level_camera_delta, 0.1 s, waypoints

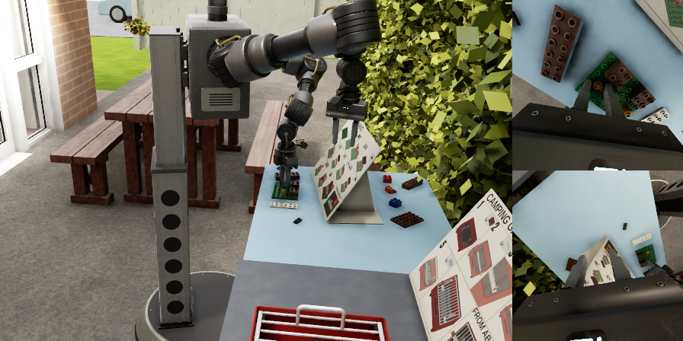R 271 486 1349, 0 100 0, -93 0 37, 41. L 130 780 1689, 0 100 1, 39 1 -92, 25. Base. Camera 804, 1 40 92, 100 -3 0

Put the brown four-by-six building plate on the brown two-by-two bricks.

R519514498500481500511 L501464505 B500500500
